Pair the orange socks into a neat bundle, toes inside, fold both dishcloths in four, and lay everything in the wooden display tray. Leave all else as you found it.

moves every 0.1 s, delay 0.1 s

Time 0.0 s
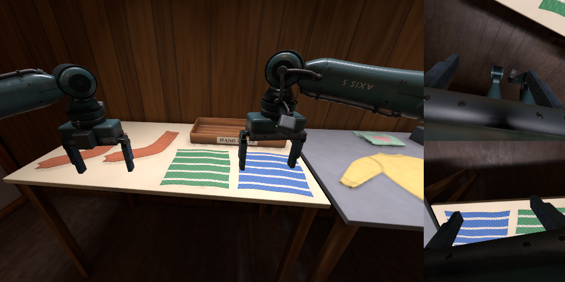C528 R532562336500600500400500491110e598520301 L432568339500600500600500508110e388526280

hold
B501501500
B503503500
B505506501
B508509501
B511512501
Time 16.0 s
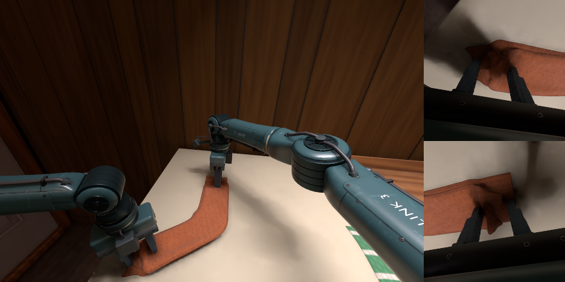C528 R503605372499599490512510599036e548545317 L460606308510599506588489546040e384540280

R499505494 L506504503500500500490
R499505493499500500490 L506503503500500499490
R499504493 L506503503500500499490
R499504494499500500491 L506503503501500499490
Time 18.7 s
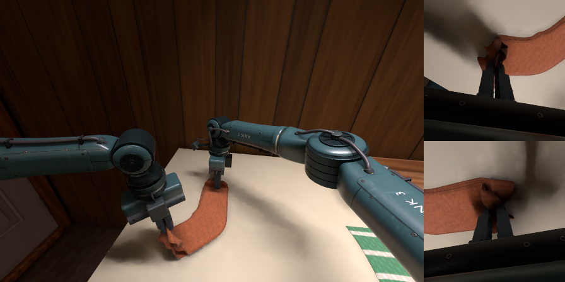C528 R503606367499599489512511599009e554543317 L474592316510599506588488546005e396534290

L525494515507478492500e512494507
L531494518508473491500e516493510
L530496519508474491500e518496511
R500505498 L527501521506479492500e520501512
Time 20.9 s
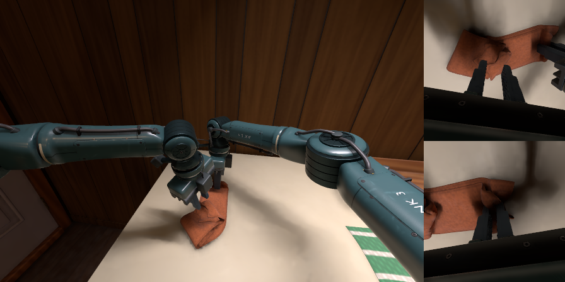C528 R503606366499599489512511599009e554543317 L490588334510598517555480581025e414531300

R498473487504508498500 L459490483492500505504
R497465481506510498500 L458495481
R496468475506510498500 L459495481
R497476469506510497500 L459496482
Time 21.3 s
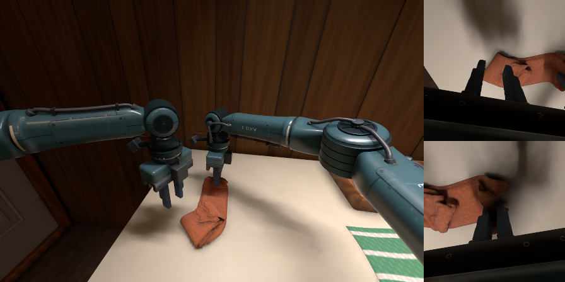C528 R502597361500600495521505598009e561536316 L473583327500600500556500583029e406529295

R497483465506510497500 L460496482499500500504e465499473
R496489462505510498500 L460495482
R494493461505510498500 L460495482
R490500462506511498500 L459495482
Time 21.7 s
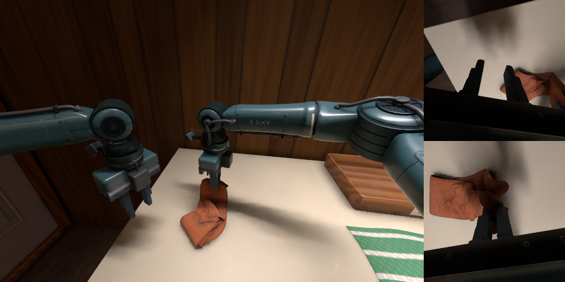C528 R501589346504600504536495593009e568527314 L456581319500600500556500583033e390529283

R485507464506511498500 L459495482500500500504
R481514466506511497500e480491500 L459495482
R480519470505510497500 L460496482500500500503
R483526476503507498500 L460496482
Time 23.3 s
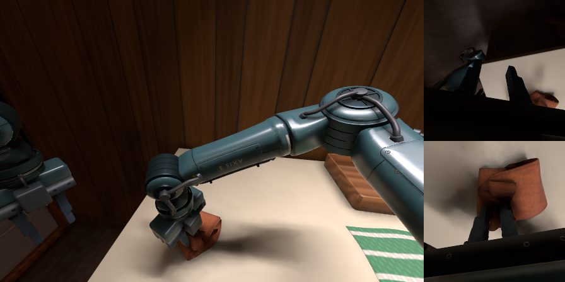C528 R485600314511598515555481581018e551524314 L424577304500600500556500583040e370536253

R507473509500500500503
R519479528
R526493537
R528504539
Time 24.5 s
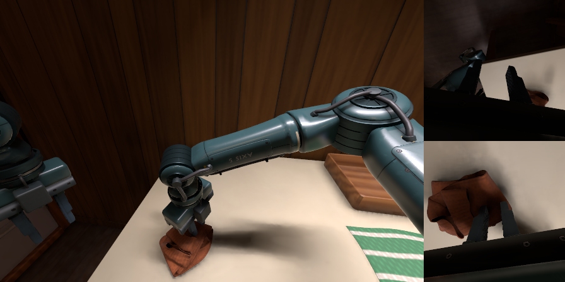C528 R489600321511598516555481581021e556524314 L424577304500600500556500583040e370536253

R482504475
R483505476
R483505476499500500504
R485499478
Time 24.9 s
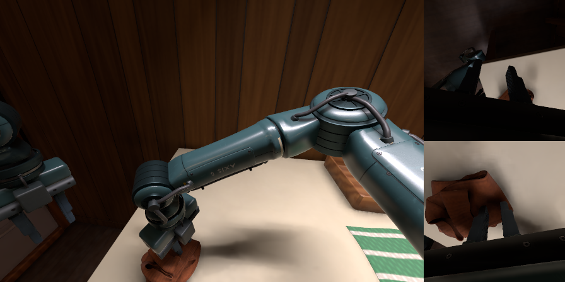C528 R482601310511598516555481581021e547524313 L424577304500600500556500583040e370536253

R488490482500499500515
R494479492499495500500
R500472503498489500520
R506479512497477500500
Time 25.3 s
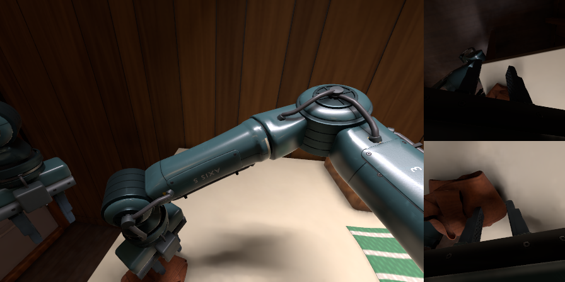C528 R477597303511598515552481583039e542523312 L424577304500600500556500583040e370536253

R510490517496466500519
R512497519495462499500
R512499521495461499520
R512499521495460499500
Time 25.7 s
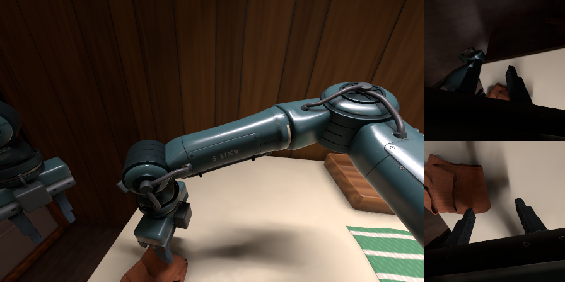C528 R481591309505599513512487598067e551523313 L424577304500600500556500583040e370536253

R513499521495460499520
R513499521495460499500
R513499521494460499519
R512499521494461499500
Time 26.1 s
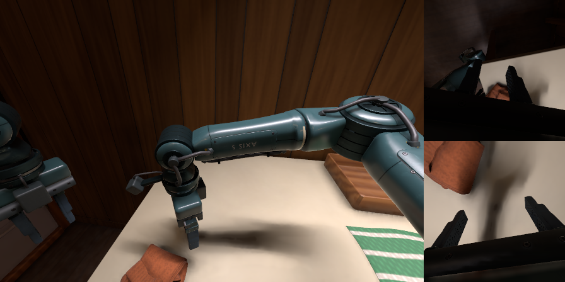C528 R486591319501600506454495589096e560528315 L424577304500600500556500583040e370536253

R511500519495463499500
R507500512498476500500
R503500504
R500500500500499500500
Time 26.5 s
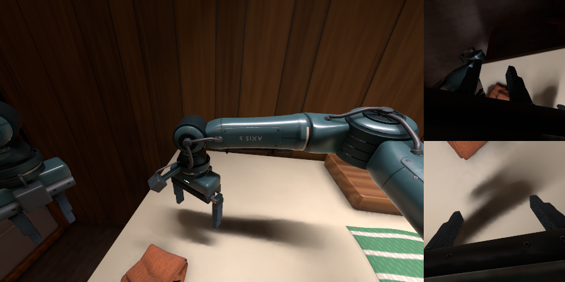C528 R490590326501600499418501557110e564532315 L424577304500600500556500583040e370536253

R500500500
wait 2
R500499500
L500499500
hold
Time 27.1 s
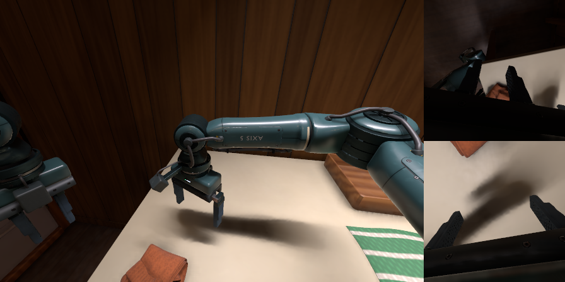C528 R490590326501600499417501556110e565532315 L424577304500600500556500583040e370536253

hold
hold
R486499481500499500500e488494500
R472498461
R466498452501498500500 L500500499
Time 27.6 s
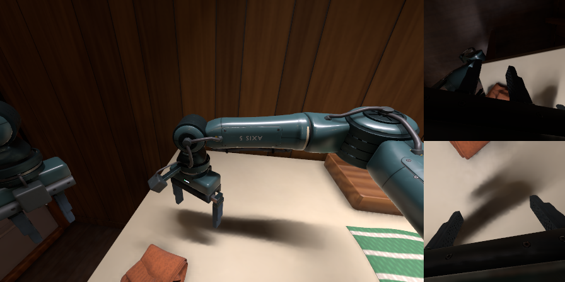C528 R488590323501600499417501556110e563531315 L424576304500600500556500583040e370536253

R467498454
R467498454500498501500
R469498457
R481499473
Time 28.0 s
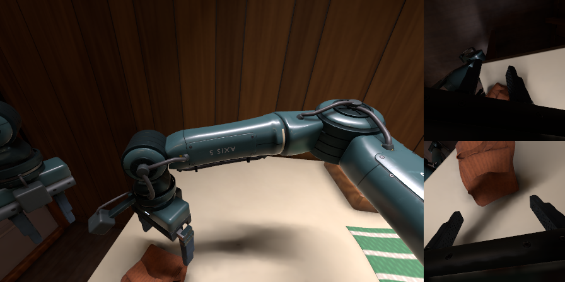C528 R474589303501600501416500554110e548529315 L424577304500600500556500583040e370536253

hold
R500500500
hold
R500503500
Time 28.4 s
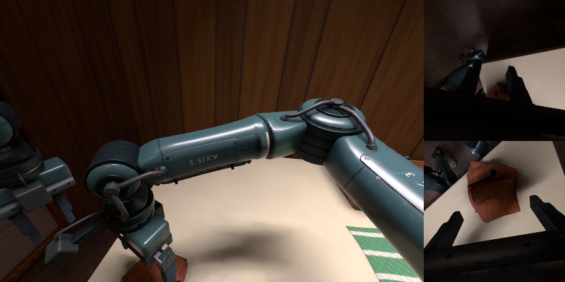C528 R470589296501600500415500553110e543528313 L424577304500600500556500583040e370536253

R502517499500503501500
R503532498499505501500
R502537498
R500532499
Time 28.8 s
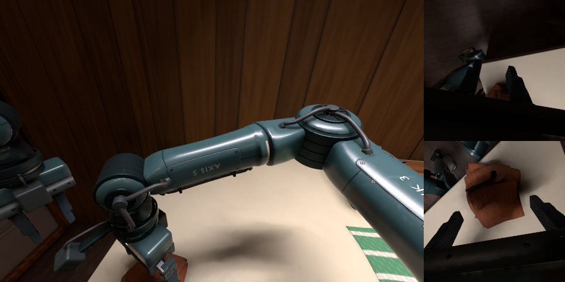C528 R470596295500600500418500557110e543532314 L424577304500600500556500583040e370536253

R500519499
R500507500
hold
R500500500500500500460
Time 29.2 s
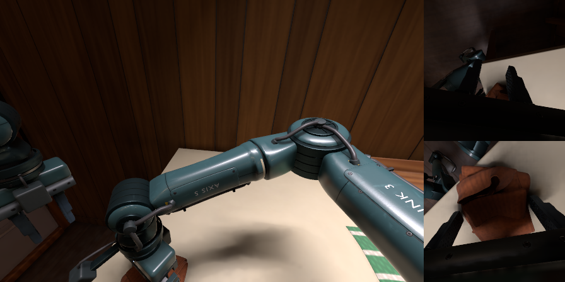C528 R470605295500600499418500557110e543537315 L424577304500600500556500583040e370536253

R500499500500500500460
R500499500500500500460
R500500500500500500460
R500500500500500500460
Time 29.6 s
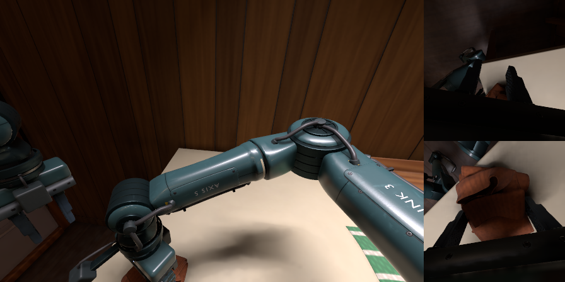C528 R470605295500600499418500557087e542537315 L424577304500600500556500583040e370536253

R500500500500500500490
R500500500500500500490
R500500500500500500490
R500500500500500500490
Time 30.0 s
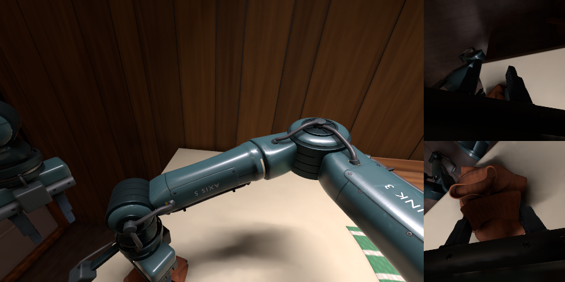C528 R470605295500600499418500557062e542537315 L424577304500600500556500583040e370536253

R500500500500500500490
R500500500500500500490
R500500500500500500490
R500500500500500500490
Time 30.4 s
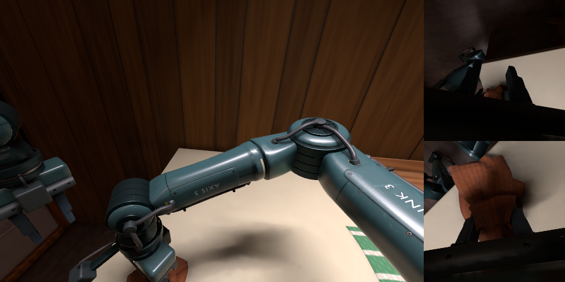C528 R470605295500600500418500557042e542537315 L424577304500600500556500583040e370536253

R500500500500500500490
R500500500500500500490
R500500500500500500490
R500500500500500500490
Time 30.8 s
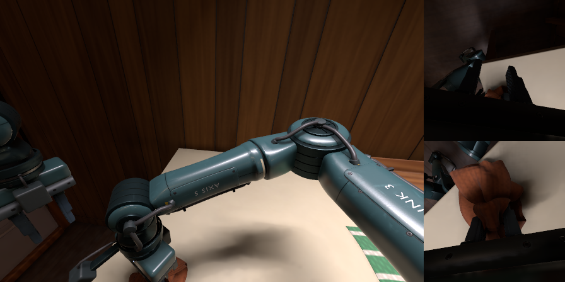C528 R470605295499600500418500557024e543537315 L424577304500600500556500583040e370536253

R500500500500500500490
hold
hold
hold
R500501500
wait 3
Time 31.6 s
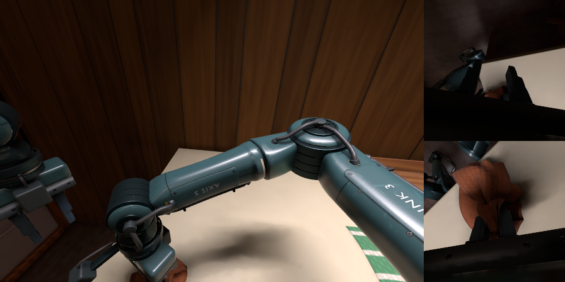C528 R470605295499600500418500557015e543536315 L424577304500600500556500583040e370536253

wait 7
R501481501 L502500503500514500500
R503463503500502500500 L504500505500528500500
R511457513500511500500e517474498 L505500506500533500500e503496507
R520461523500521500500 L505501506500533500500
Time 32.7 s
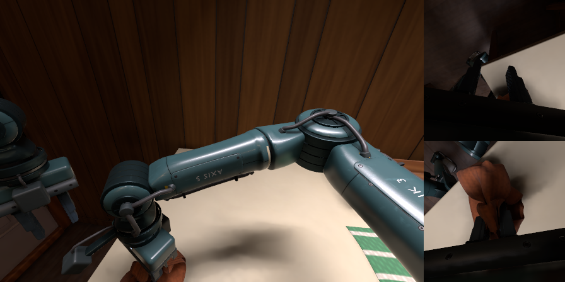C528 R471595296499600500420500559015e544533315 L425577305500600500576500565040e371536255

R529465533500530501500 L505500506500533500500
R535470540500535501500 L505500506500533500500
R538475543500538500506 L505500506500533500500
R539479544500538500500 L505501506500533500500
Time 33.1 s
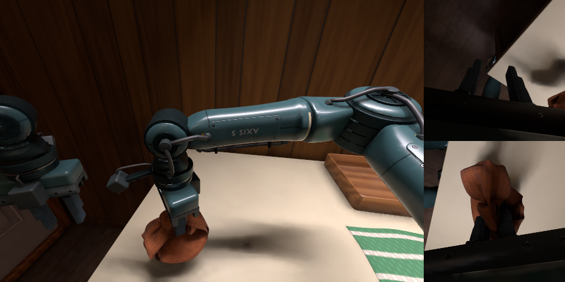C528 R484581311498600500454499589014e559524314 L427577308500600500598500522040e372535258

R540484545500538500500 L504500506500533500500
R541488546500538500500 L505500506500533500500e503496506
R541493546500538500500 L505500506500532499500
R541496547501538500500 L505500506500532499500
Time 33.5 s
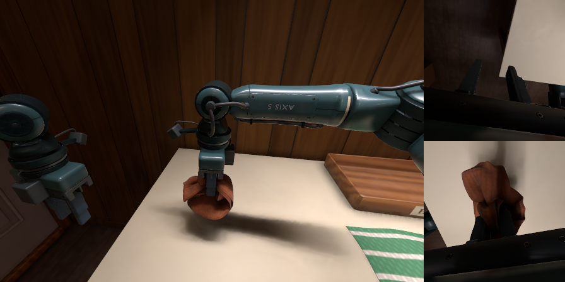C528 R501574331497600501510499599014e574521311 L429577311500600500596500473040e374534261

R542499547501538500500e518499494 L505501506500533500500
R542500547500537500500e514500495 L504500506501533500500
R541500547500537500500e509502497 L504500506501533500500
R541500547501537500500e505503499 L505500506500533500500
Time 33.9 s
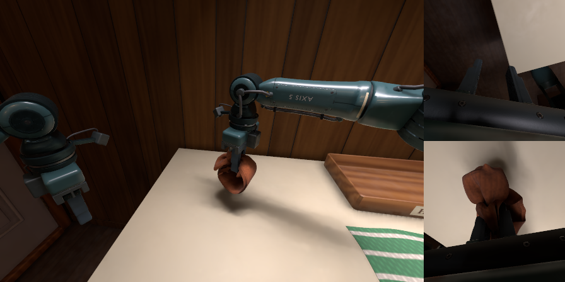C528 R518573352498600503562499579014e582521309 L431577313500600500572500431040e375534264

R541500547501537500500e500503501 L505500506500533500500
R542500547501538500500 L505500506500533500500
R541500546500537500500 L505501506500533500500
R538500543500534500500 L505500505500531500500
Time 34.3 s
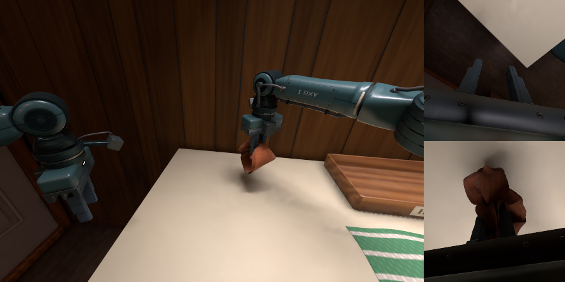C528 R536573373499600504594500533014e582523310 L433577316499600500531500405040e377535268

R524500527501522500500 L503500503501519499500
R508500510 L501500501501507499500
L499500500500501500500
hold
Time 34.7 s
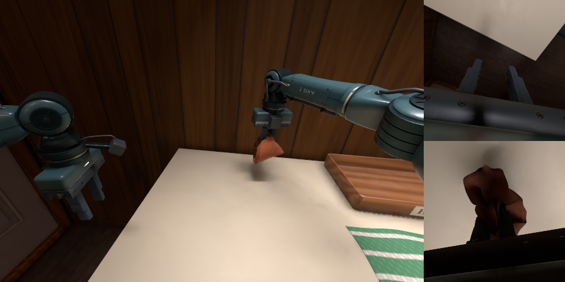C528 R544573382499600505600500507013e577526312 L434577317500600500507500400040e378535269

hold
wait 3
R499500500
hold
hold
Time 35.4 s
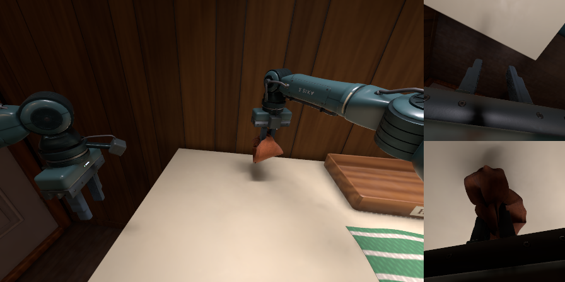C528 R544573382500600505600500508013e577526312 L434577317500600500507500400040e378535269

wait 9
B500497499
B500494499
R501500500500501500500 B500492498
B499489497
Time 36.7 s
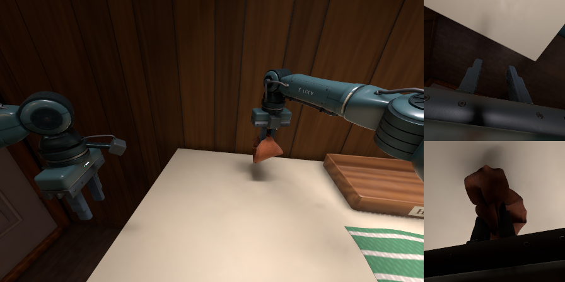C528 R544573382500600505600500508013e577526312 L434577317500600500508500400040e378535269

B499487496
B499484496
B499482495
B499479494
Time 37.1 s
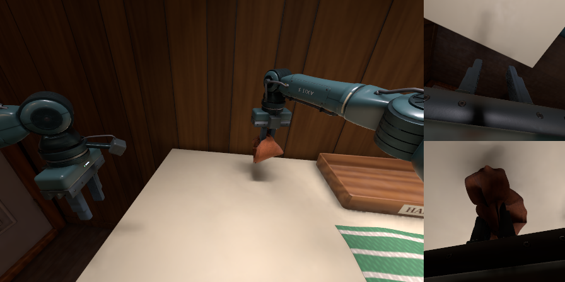C528 R544573382500600505600500507013e577526312 L434577317500600500508500400040e378535269

B499476494
B499474493
B498473493
B498471492
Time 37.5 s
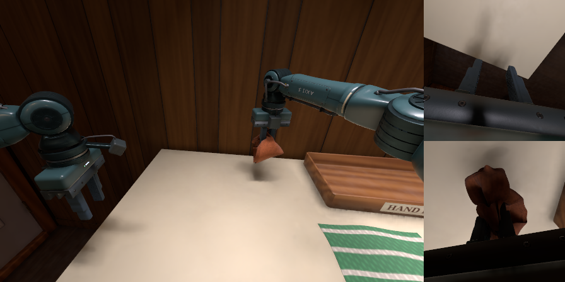C528 R544573382500600505600500507013e577526312 L434577317500600500508500400040e378535269

B498469492
B498467491
B498466491
B498465490
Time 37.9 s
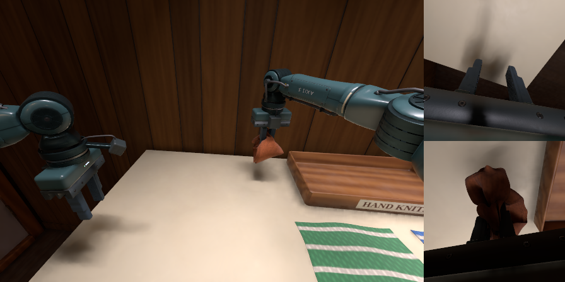C528 R544573382500600505600500507013e577526312 L434577317500600500508500400040e378535269

B498463490
B498462490
B498461490
B498461489
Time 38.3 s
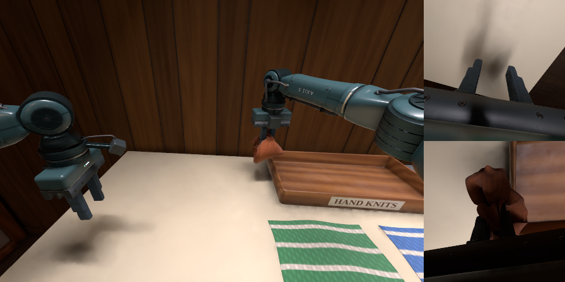C528 R544573382500600505600500507013e577526312 L434577317500600500508500400040e378535269

B498460489
B498460489
B497460489
B497460489
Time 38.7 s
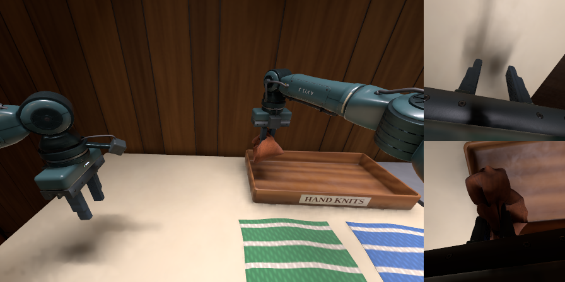C528 R544573382500600505600500507013e577526312 L434577317500600500508500400040e378535269

B498460490
B498461490
B498461490
B498462490
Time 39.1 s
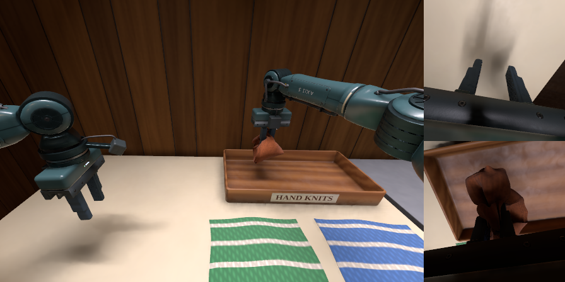C528 R544573382500600505600500507013e577526312 L434577317500600500508500400040e378535269

B498463490
B498465490
B498466491
B498467491
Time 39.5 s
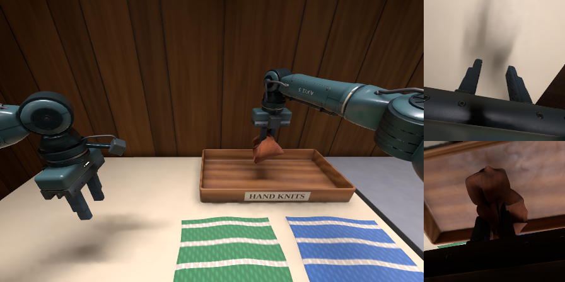C528 R544573382500600505600500507013e577526312 L434577317500600500508500400040e378535269

B498468491
B498470492
B498472493
B499474493
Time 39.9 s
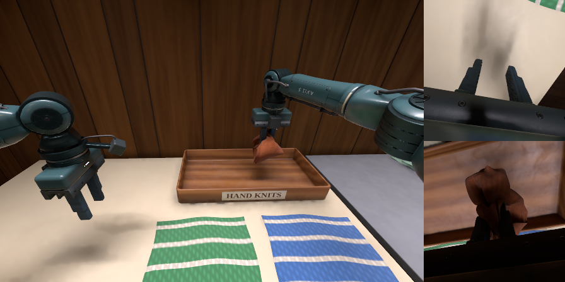C528 R544573382500600505600500507013e577526312 L434577317500600500508500400040e378535269

B499477493
B499479494
R499499500 B499481495
B499483496
